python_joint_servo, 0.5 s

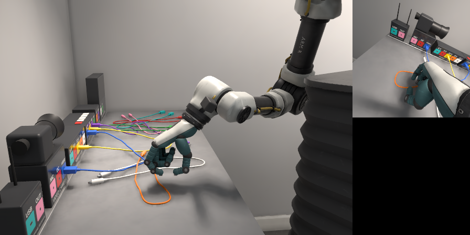R joints -20 19 121 -3 -64 55, 357 -322 821, 15 19 -97, 79 -61 0, 11, tips 18 28 106, 17 66 108, 6 43 74, -10 40 66, -22 39 59. Torso joints 384. Base. Camera 707 177 1132, -58 -77 -26, -80 60 0
arm.servo_j([-0.352, 0.328, 2.103, -0.051, -1.118, 0.966])
arm.gripper.move(0.011)
arm.move_thumb(0.018, 0.028, 0.106)
arm.move_index(0.017, 0.066, 0.108)
arm.move_middle(0.006, 0.043, 0.074)
arm.move_ring(-0.010, 0.040, 0.066)
arm.move_little(-0.022, 0.039, 0.059)
torso.move(0.384)
base.move(0.000, 0.000, 0.000)

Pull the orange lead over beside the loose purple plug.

arm.servo_j([-0.353, 0.324, 2.094, -0.043, -1.104, 0.953])
arm.gripper.move(0.012)
arm.move_index(0.017, 0.065, 0.108)
arm.move_middle(0.006, 0.044, 0.074)
arm.move_little(-0.021, 0.039, 0.059)
